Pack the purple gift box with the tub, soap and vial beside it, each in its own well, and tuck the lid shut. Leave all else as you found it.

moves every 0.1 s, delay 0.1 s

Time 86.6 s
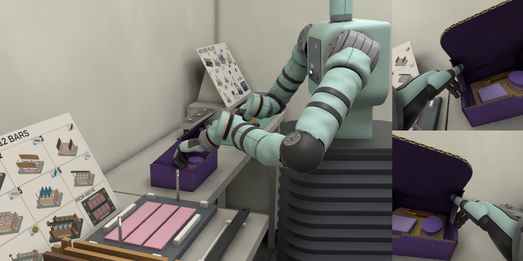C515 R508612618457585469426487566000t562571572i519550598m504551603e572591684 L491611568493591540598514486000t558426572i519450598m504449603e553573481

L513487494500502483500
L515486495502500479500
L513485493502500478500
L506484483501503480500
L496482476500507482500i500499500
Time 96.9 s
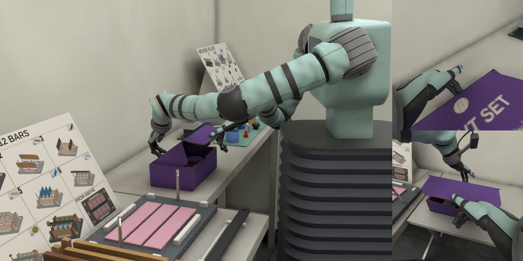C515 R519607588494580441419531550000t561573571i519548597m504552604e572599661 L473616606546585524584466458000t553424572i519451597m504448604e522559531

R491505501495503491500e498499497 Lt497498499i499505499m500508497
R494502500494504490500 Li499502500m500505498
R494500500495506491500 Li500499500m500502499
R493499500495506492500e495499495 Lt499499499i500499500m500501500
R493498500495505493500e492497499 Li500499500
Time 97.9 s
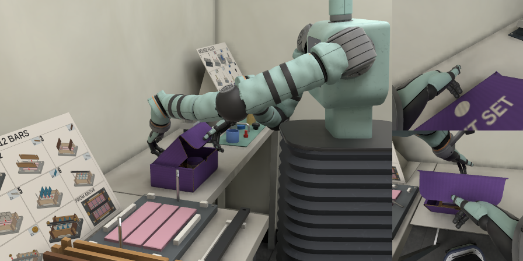C515 R518604586500574433432549554000t559573573i519550598m504552604e571600654 L471614607547585524584466458000t553423571i519451597m504449603e521557533

L505469496t502502501
R501499500 L514470490i500499501m500499500
L520476487t502501500
L519483488
L514489491
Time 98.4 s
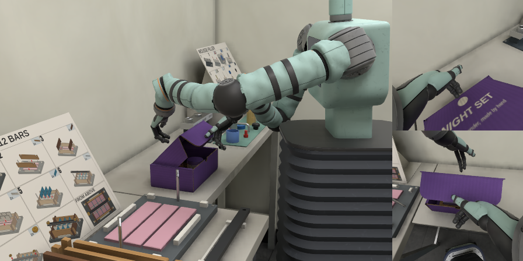C515 R519603586500574433432549554000t559573572i519550598m504552604e571600654 L478601602546586524585467458000t556425572i519450598m504449604e520553520

L507495496t501501501
hold
hold
L501498500
Lt499499500
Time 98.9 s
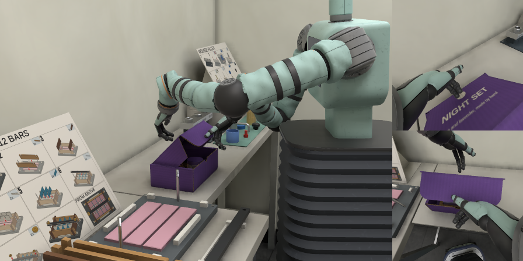C515 R519603586500574433432549554000t559573572i519550598m504552604e571600654 L480600601547585524584466458000t557426573i519450598m504448604e520553518

hold
hold
hold
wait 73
R500499499 L505503498
R498501499499501500500 L509506497500501500500
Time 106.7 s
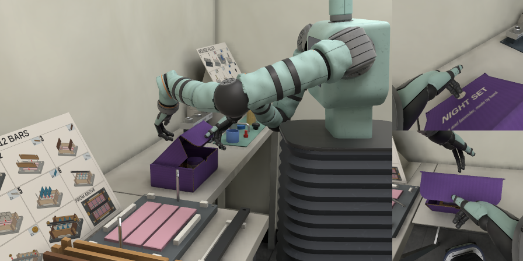C515 R519603586500574433432549554000t559573572i519550598m504552604e571600654 L480600600547585524584466458000t556425573i519450598m504448604e520553517

R497506500 L508504497
R496511501 L504502498
R495512502499501498500 L503502499m500501500
R495510501497503497500 L503502499i500501499m500502500
R495508500495505497500 L503502499
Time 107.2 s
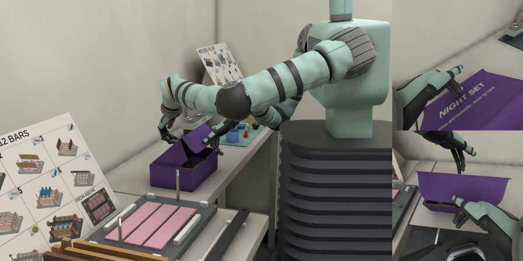C515 R516609586500572431435552555000t558573573i519550598m504552604e571600656 L482602599547585524584466457000t556425573i519450598m504448604e521554516

R496506499495505496500 L504501499m500501500
R496506499495505495500 L504502499
R497506499494505496500 L504503499i500499500
R498508500 L505504498
R499510501499501499500 L506505498
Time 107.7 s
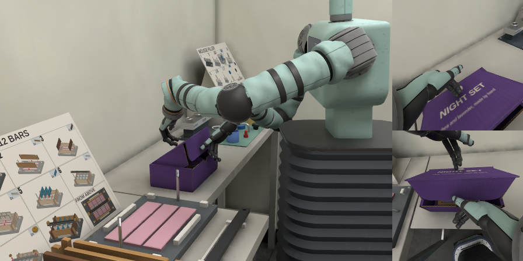C515 R514613585498566425442561555000t557573574i519550598m504552604e574600657 L484604599547585524584466457000t556425573i519450597m504448604e522555515

R501509500 L506507498
R503507499e500500504 L507508498t501500500
R502503500 L506506498
Lt501501500
hold
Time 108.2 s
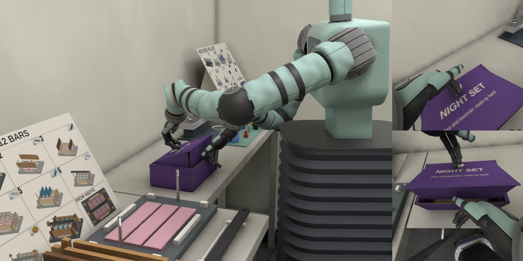C515 R515617585498566425443561555000t555574574i519550598m504552604e574601658 L485606598546585524584466457000t557425573i519450597m505447603e523557513

hold
hold
hold
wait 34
R507497498 L504505499
R515496496 L505508498
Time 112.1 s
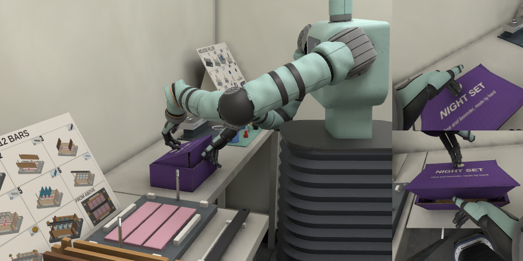C515 R516617584498566425443561555000t555574574i519550598m504552604e575601658 L485607598546585524584466457000t557426573i519450597m505447603e523557513

R522492496 L505509498
R527489498 L505509499
R524489506 L504509499
R518491514 L503508499
R512493515e509500511 L502507500
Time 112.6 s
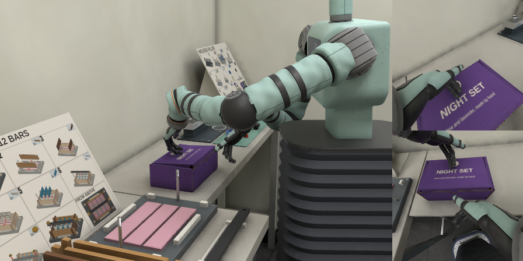C515 R528612587498566425443561555000t557575572i519550598m504552604e584603658 L487611597547585524584466457000t557426573i519450597m504450602e524560513

R507494512e504499510 L502505500m500498501
R503497506 L502503500
hold
R501499500
hold
hold
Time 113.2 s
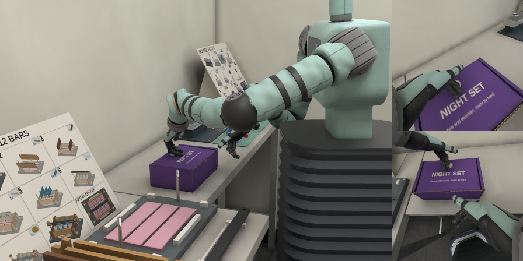C515 R529611590498566425443561555000t557574572i519550598m504552604e585603661 L487612598547585524584466457000t557426573i519450597m504451602e524560513

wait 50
R502488504497499497500i500503501m500503501 L502489499i501497502m500494503
R503477510494497493500i503524506m500526506 L502475497i504476506m500473508
R506466517490495489500t500499500i506546501m501557498e489497506 L501461487i507448498m500446500
R509459524488493486500i508557488m501561489e476489526 L501454475t501500500i507445490m500435486
R510459530488492485500t501499500i506543484m501543484e465474555 L502454467i505461486m500452482
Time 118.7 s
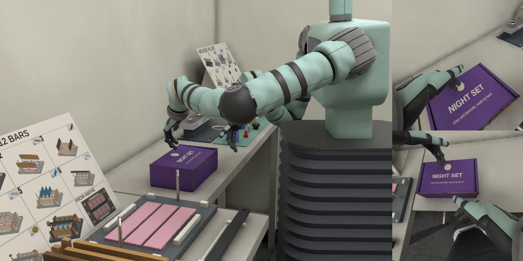C515 R532597597513554417450576541010t557574572i525592600m505601606e580601665 L487597592546585524584466458011t557426573i525405599m505401606e523552506

R511463532489492485500i503523486m500523485e469464565 L502458465i503480487m500476485
R509471526492493488500e482467551 L501467472
R506480517494495492500e491475534 L502478481
R504489509 L502488489
hold
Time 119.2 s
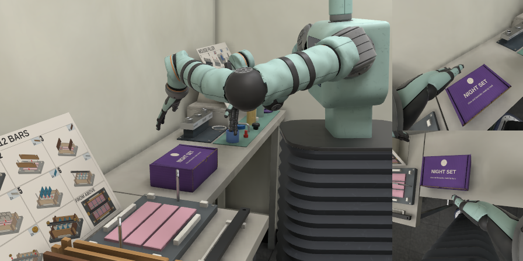C515 R537584609529538412462589526032t558573572i528613589m505624591e572587689 L488583579546585524584466458033t558426573i528385586m505377591e525543494

hold
hold
hold
hold
hold
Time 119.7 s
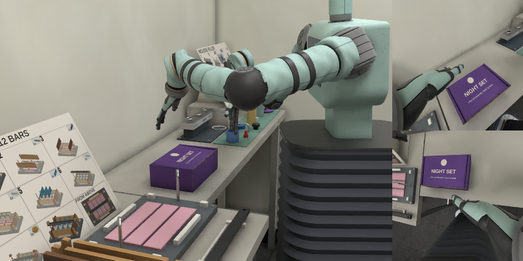C515 R536584609530538412462589526032t558573572i528613590m505624591e571587689 L488583578547585524584466458033t558426573i528385586m505377591e525543494

hold
hold
hold
hold
hold
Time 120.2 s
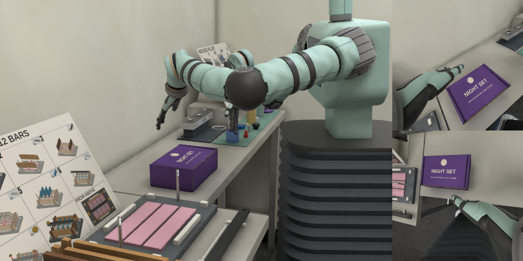C515 R537584608530538412462589526032t558573572i528613590m505624591e571587689 L488583578547585524584466457033t558426573i528385586m505377591e525543494

done
